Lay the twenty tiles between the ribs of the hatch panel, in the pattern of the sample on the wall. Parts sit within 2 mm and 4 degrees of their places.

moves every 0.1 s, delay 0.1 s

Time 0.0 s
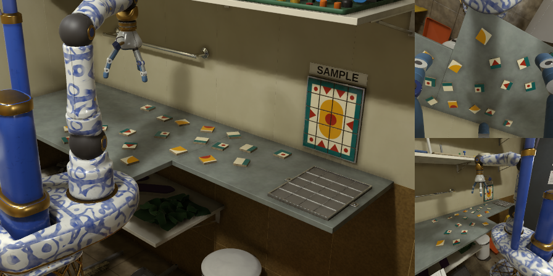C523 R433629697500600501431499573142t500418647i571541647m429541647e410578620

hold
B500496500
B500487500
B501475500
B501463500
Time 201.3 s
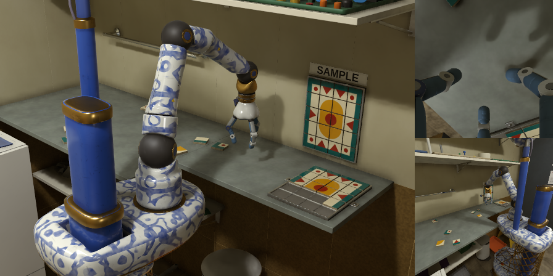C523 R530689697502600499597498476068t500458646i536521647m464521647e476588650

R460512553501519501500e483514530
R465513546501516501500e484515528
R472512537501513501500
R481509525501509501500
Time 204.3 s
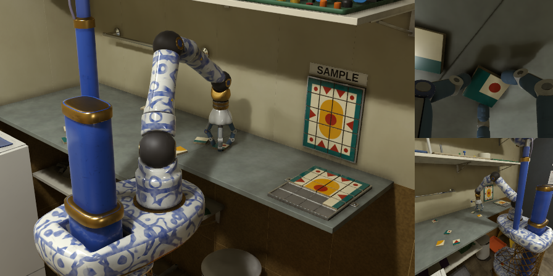C523 R512705720500600501586500448049t500472645i531517646m470517646e469599667

R500490500
R507482498500498500500
R515478495500496500500
R528479491500493500500
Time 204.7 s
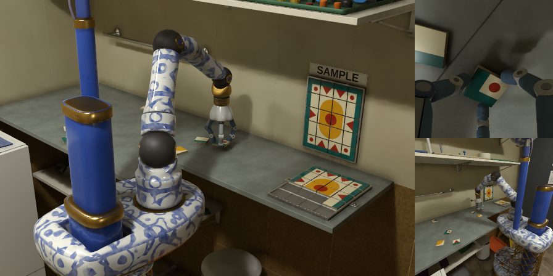C523 R515699719500600501587501451049t500471646i531516646m469516646e470597664

R539482485501490501500
R550489477501486501500
R558495472501484500500
R560499466501483499500
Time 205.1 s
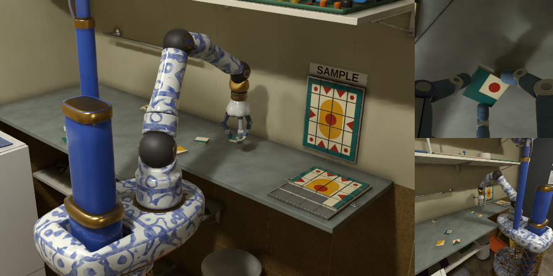C523 R535694711499600502595502468049t500471646i531516646m469516646e480596661

R558500461501483499500
R554500456501482500500
R552500454501482500500i489496498m511497498
R549500450501482499500e527502485
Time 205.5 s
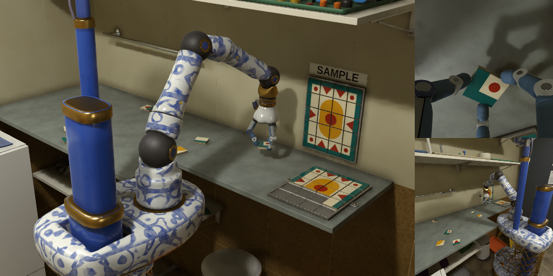C523 R558694694499600504600501493049t500471646i531516646m469516646e494597656

R545500447501483499500
R540499444501483499500
R537500442501482499500
R533500439501482499500
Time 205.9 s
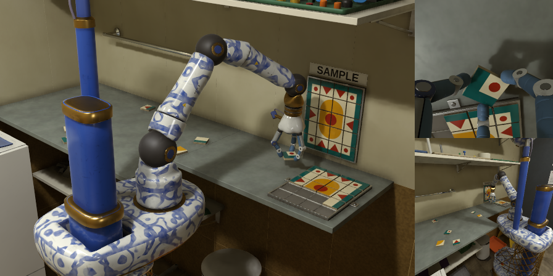C523 R575694671499600505598500518049t500471646i531517647m470516646e505598647

R529500437501482499500
R524499435501482499500
R520499433501482498500
R515499432501483498500
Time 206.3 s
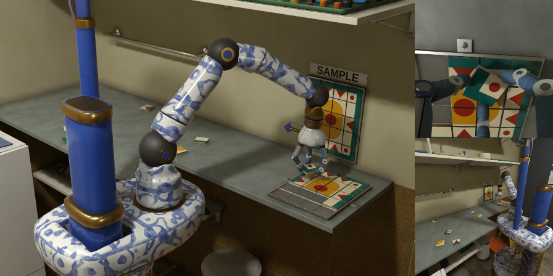C523 R586694644500600507590497543049t500471646i531517647m470516646e513597635

R510500432501483499500
R506500431501483499500
R502501432501483499500
R498502441501485499500
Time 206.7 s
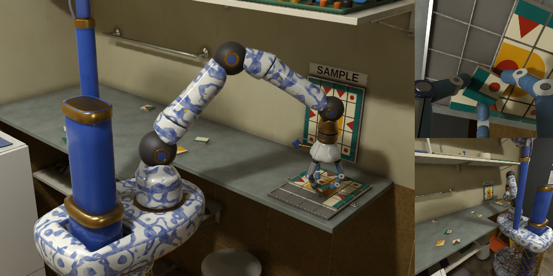C523 R589694616500600509577495563049t500471646i531517647m470516646e517597621

R496502454501488499500
R497502468500491499500e502501489
R498501479500495499500
R499501491
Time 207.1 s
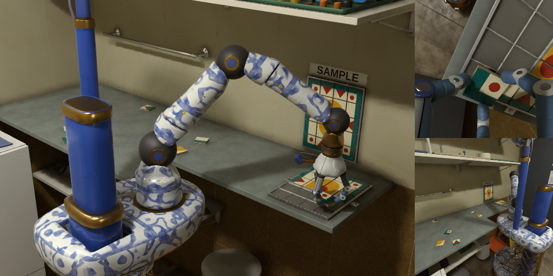C523 R588695601500600510568493573049t500471646i531517647m470516646e518597615

R499500497499499500500
hold
hold
R501504499504501501500
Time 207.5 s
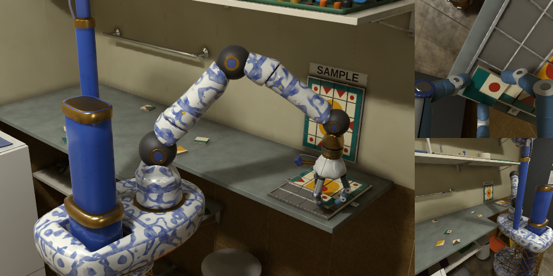C523 R588695600500600509567493574049t500471646i531517647m470516646e518597615

R501509498508501502500
R501512498
R500512500503500500500i488497497m512496497
R499509501
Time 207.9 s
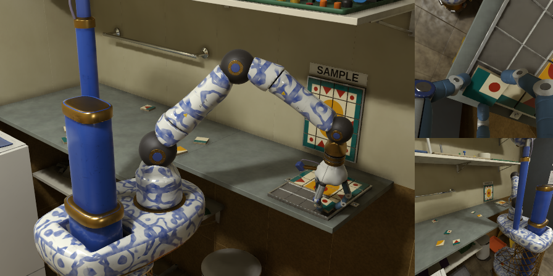C523 R588699600498599516568489573049t500471646i531517647m470516646e521600612

R500507499
R500503497t500504499
R500501496t500503499i491497498m509497498
Rt500501500i497499500m503499500
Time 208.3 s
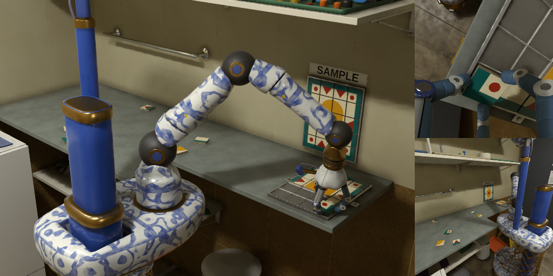C523 R588701599499599517568488573049t500472646i531517647m470516646e522601611

Rt500499500i501500500m499500500
Rt500498500i501500500m499500500
Rt500498500i501501500m498501500
Rt500497500i501501500m497501500
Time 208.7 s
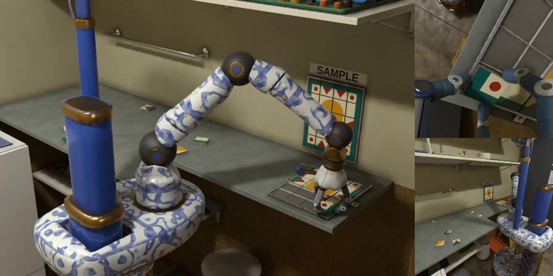C523 R588701599499599517568488573053t500470646i533518647m469517647e522601611

Rt500492500i504503499m494503500
Rt500492500i504504499m496503500
Rt500493501i502502500m498502500
Ri499500500m500501500
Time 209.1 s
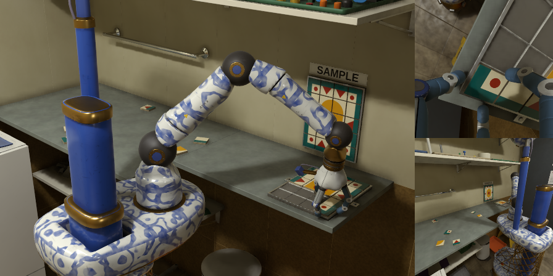C523 R588701598499599517568489573065t500462646i537521646m464520647e522601611

hold
Rt500499500
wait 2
R500496500t500498500i501501500m499501500
R499492501
R495488505t500499500
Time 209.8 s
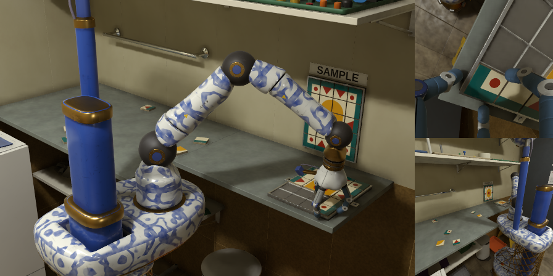C523 R588700599499599517568489573066t500459647i536520647m464520647e521600611

R490486511
R483486521499501500500
R475489530498502501500
R466493539498502501500
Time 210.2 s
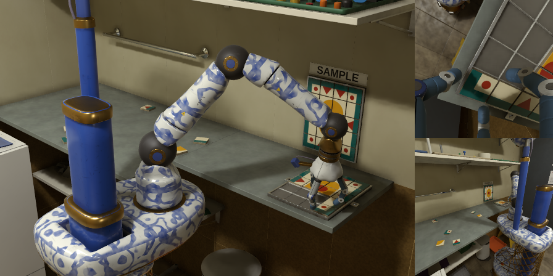C523 R583695605499599516569489572067t500458647i536521647m464521646e513594615

R460496544498502501500
R456498548498502501500
R455499548498502501500
R455499548499502501500
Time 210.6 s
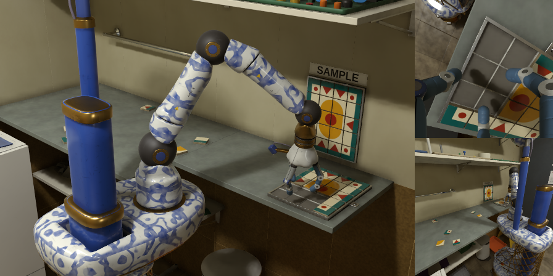C523 R566694623499599513571492570068t500458647i536521647m464521646e498585621

R455499547499502500500
R455499547498502501500
R454499547498502501500
R454500547498502501500
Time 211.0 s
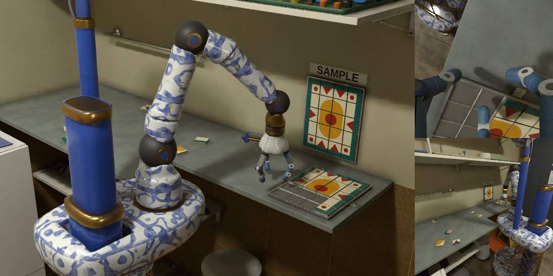C523 R547694643500599510573494568068t500458647i536521647m464521646e484581622

R454500546499502501500
R453500545499502501500
R453499545498502500500
R453499545498502500500
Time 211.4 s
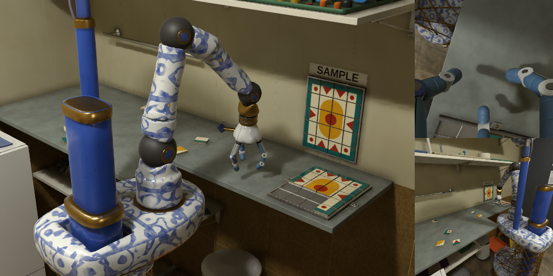C523 R528694661500600507575495566068t500458647i536521647m464521646e476579622

R453500545499502501500
R452500545499503501500
R452500545499502501500
R451500544499502501500
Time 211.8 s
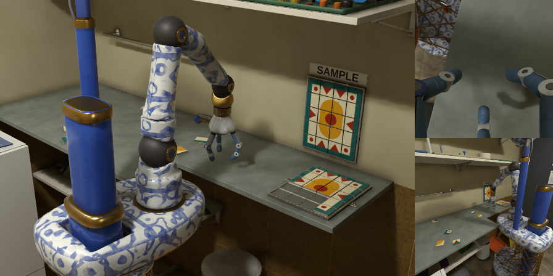C523 R508694680500600504578497563068t500458647i536521647m464521646e473579626

R451500544499502501500
R451501544499502501500
R452502543499502501500
R458503538499502500500
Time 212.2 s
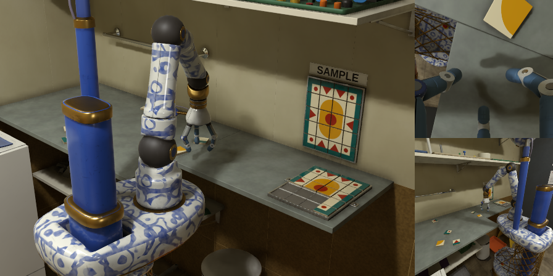C523 R487694697500600501579499561068t500458647i536521647m464521646e471582636

R466503530499502500500
R476503521
R485502513
R493501506
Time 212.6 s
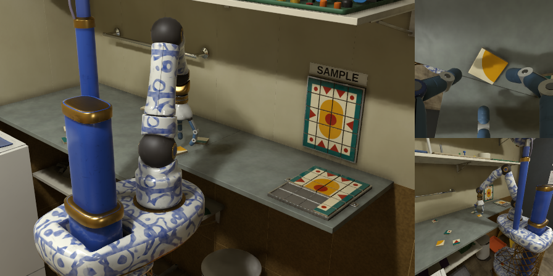C523 R474695708501600499581500559068t500458647i536521647m464521646e470584644

hold
hold
hold
R500508501
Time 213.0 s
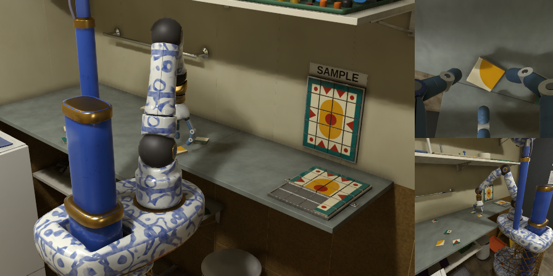C523 R473696709500600500581500559068t500458647i536521647m464521646e470585644

R500517501
R500520501
R500517500
R500513499501501500500
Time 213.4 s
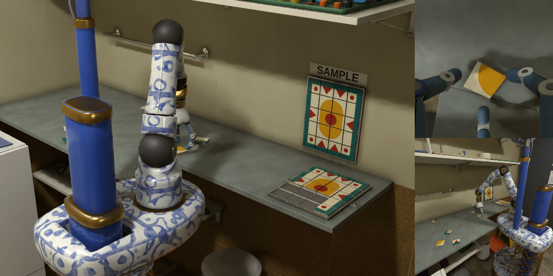C523 R473702710500600500581500559068t500458647i536521647m464521646e471587649

R500509499
R500504500
hold
hold
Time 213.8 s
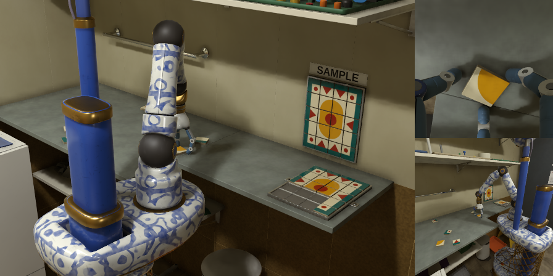C523 R473705710500600501581499558067t500458647i536521646m464521646e471587650

Rt500503500i498499500m502499500
Rt500508500i493496500m507496500
Rt500512500i490494500m510494500
Rt500512500i490494500m510494500
Rt500512500m504498500
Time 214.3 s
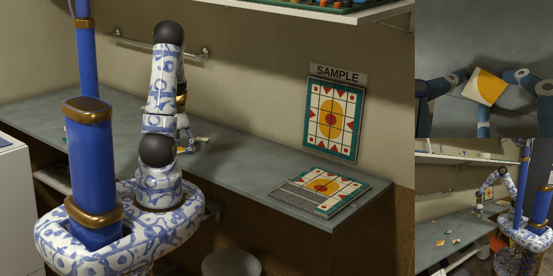C523 R473705710500600501581499558053t500468647i531517647m468517647e471587650

Rt500500499i497499499
Rt500503498i492496498m508496498
Rt500504497i489494496m512494496
Rm511495497
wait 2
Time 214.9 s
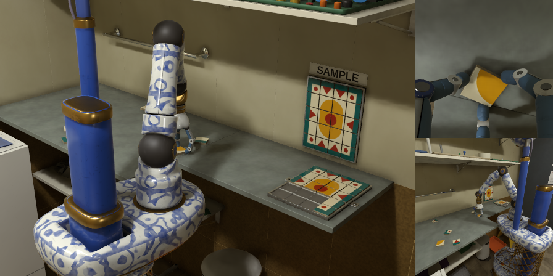C523 R473705710500600501581499558051t500469646i531517646m469517646e471587650

R500496500
R501490499
R507482498i490496497
R515479496500499500500
R527479494
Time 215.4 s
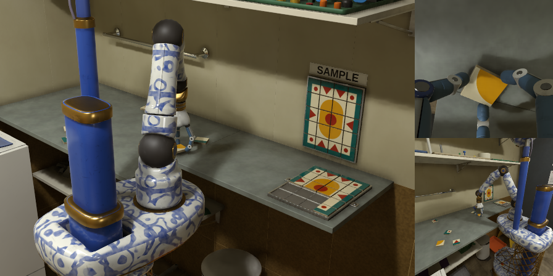C523 R475700709500600501581499558051t500469646i531516646m469517646e471585646

R538483490499498499500
R550489484499498499500
R559495479500497498500
R563499475500497498500
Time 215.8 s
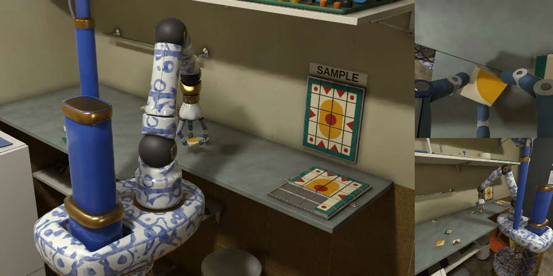C523 R492694704501600501580499561051t500469646i531516646m469517646e475583640

R562500473499498498500
R560500470499498498500
R559500468500497498500
R557500465500497498500
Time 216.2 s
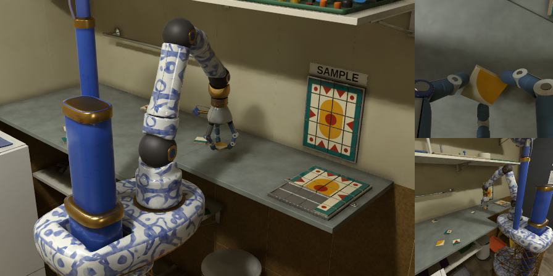C523 R518694692503600501577497564051t500469646i531516646m469517646e482583637

R556500463499498497500
R554500461499498497500
R553499458500497497500
R551499456500497498500i489497498m511496497
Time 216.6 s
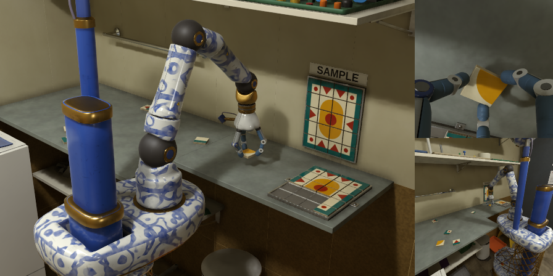C523 R541694677506600501574495567051t500469646i531516646m469517646e488584633

R549500454499498498500
R547501453499498498500
R545500451500497497500
R543499449500497497500
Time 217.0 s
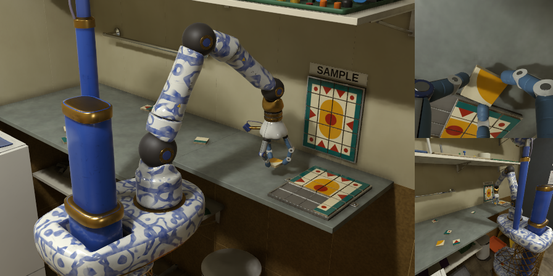C523 R562694658508600501572493569051t500469646i530517647m469517646e497586629

R541499447499498498500
R539501445499498498500
R535501445499498498500
R528501451500498498500
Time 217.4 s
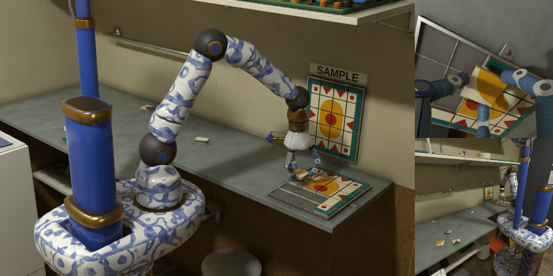C523 R579694635511599501569492572051t500469646i530517647m469517646e505589623

R522501460500498498500
R515501473
R509501483
R504500492499500499500
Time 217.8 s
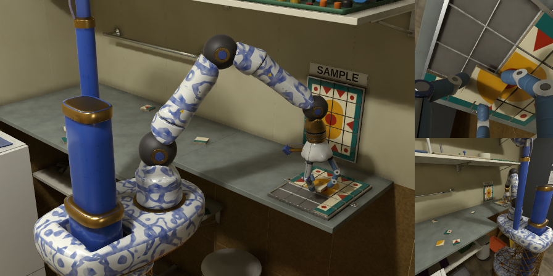C523 R587695621512599501567491574051t500469646i530517647m469517646e510592618

hold
hold
hold
R499507499502500500500
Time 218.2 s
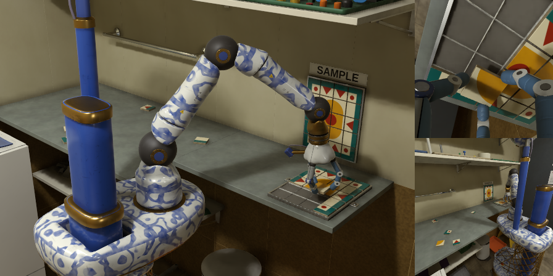C523 R588695619513599500567491574051t500469646i530517647m469517646e510592618

R499513498504500500500
R499515498504500500500
R499513499
R499510500
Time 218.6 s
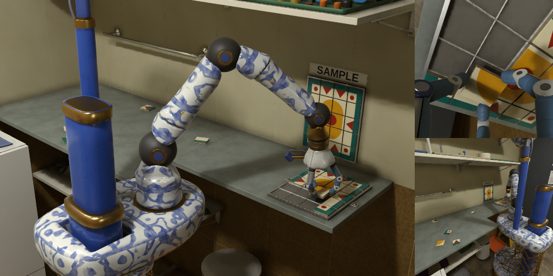C523 R588699619513599505567488573051t500469646i530517647m469517646e512593616

R499506500t500504499i489496496m512497497
R498503500
R496501500t500503500i491497498m509498498
Rt500501500i497499500m503499500
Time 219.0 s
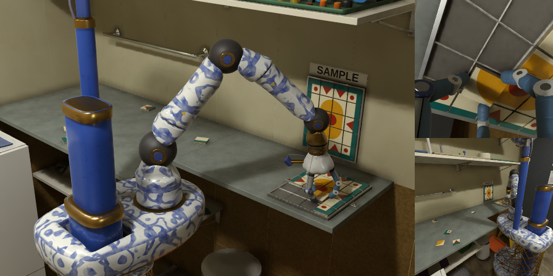C523 R587702619514599505567487573051t500469646i530517646m469517646e512593616

Rt500499500i500500501m500499500
Rt500498500i501501500m499500500
Rt500498500i501501500m498500500
Rt500497500i502501500m498501500
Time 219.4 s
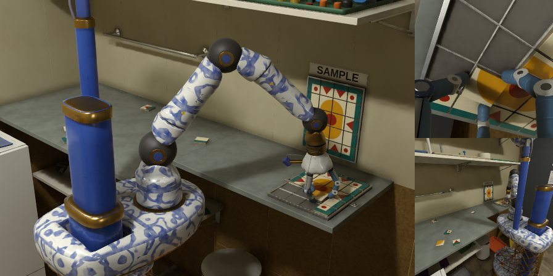C523 R587702619514599505567487573054t500468646i532518647m468518646e512593616

Rt500494500i504502500m496502500
Rt500494500i503502500m495503500
Rt500495500m495504500
hold
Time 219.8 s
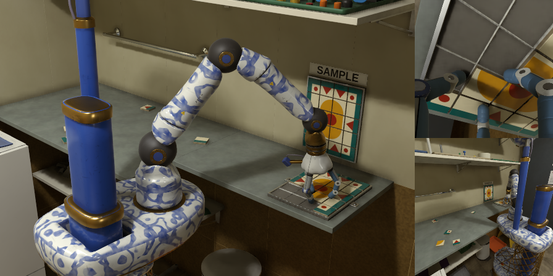C523 R586702619513599505567487573063t500462646i535520647m465520646e512593616

Rm497503501
Rt500498501m501500501
Rm503498500
hold
Rm503498500
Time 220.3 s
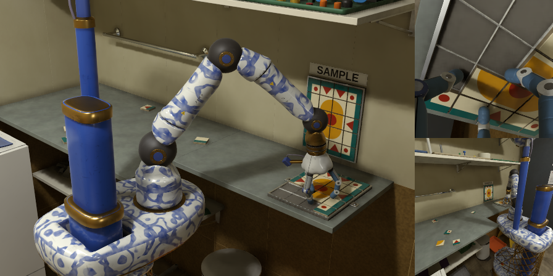C523 R587702619513599505567488573065t500460647i535520647m464521647e512593616

R500500500t500497500i501501500m499500500
R500496500t500496500m499501500
R500492501
R498487507500499500500t500499500
R495485515499498500500t500501500
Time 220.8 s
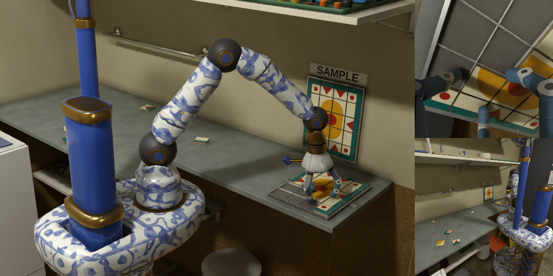C523 R586700619513599505567488573068t500457647i536521647m464521647e511592616

R491486527499496500500
R487488538499495500500
R482493550499493501500
R477497557499492501500
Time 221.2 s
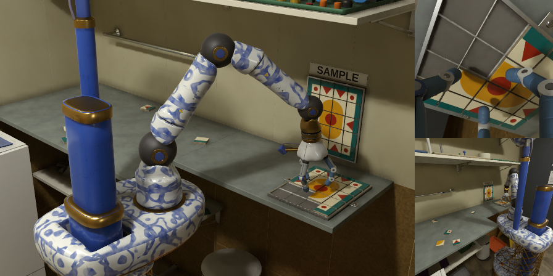C523 R582694632513599504562488577068t500458647i536521647m464521647e505589621

R473499560499491501500
R471499561499491501500
R468500560499491501500
R467500558499491501500
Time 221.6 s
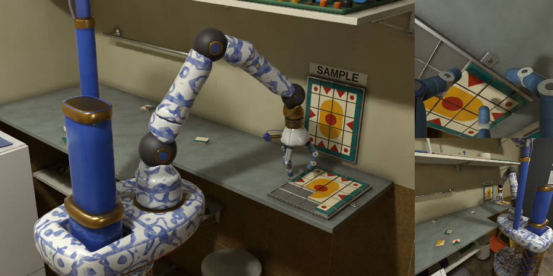C523 R571694657511599504552491585068t500458647i536521647m464521647e500588629

R464500556499491501500
R462500556499491501500
R461500554499491501500
R459500553499491502500
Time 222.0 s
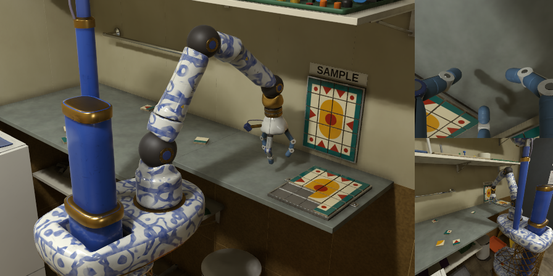C523 R555694680510599503541493591068t500458647i536521647m464521647e495588637

R457500551499491502500
R455500550499491501500
R454499548500491501500
R452500546500491501500
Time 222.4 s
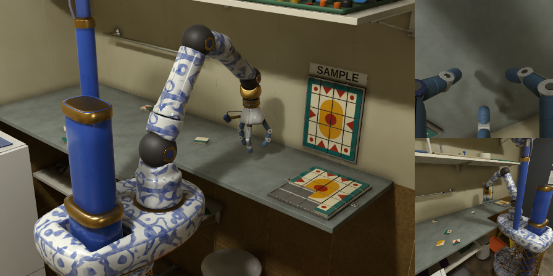C523 R537694701508600502529496596068t500458647i536521647m464521647e491589645

R451500544500491501500
R449500543499491501500
R447500541499491501500
R446500540500491502500
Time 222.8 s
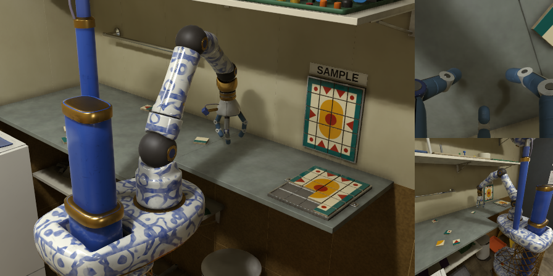C523 R516694720507600501516498599068t500458647i536521647m464521647e486592654

R445500538500491502500
R443500536500491501500
R442500534500491501500
R441500532500491501500
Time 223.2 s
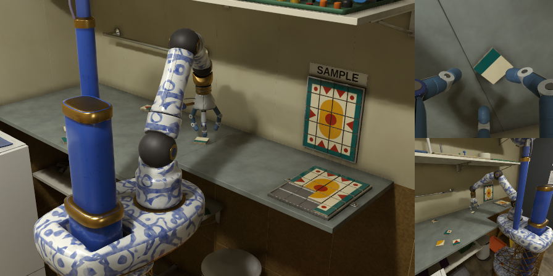C523 R493694735505600501504499600068t500458647i536521647m464521647e479597663

R441500529500491501500
R439500527500491501500
R438500525500491502500
R437500524500491502500
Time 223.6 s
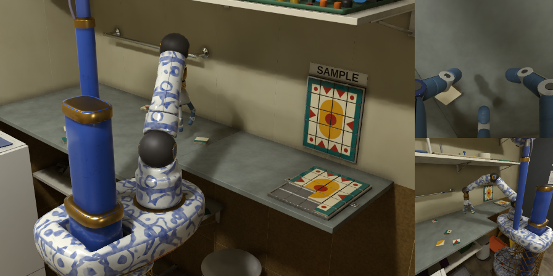C523 R467694747504600501491500600068t500458647i536521647m464521647e470604672

R436500521500491502500
R436500519500491501500
R436500516500491501500
R436501514500491501500
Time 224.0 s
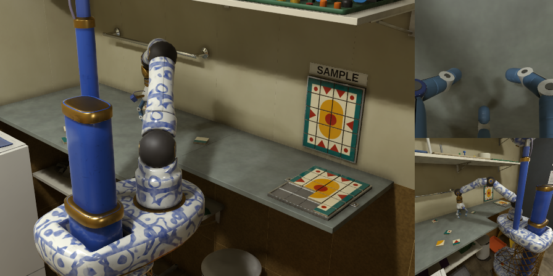C523 R441694755502600500478501597068t500458647i536521647m464521647e458614680

R444501510501492501500
R455501507501494501500
R469500504501496501500
R480500503500497501500
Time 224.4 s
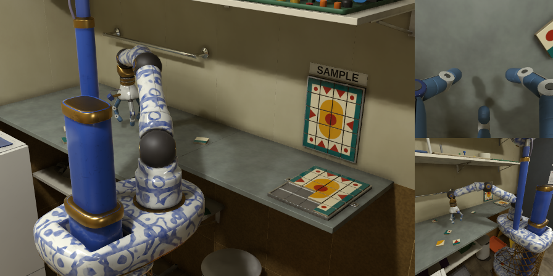C523 R419694759501600500468501595068t500458647i536521647m464521647e447623684

R491500501
hold
hold
R500499500 B499500500
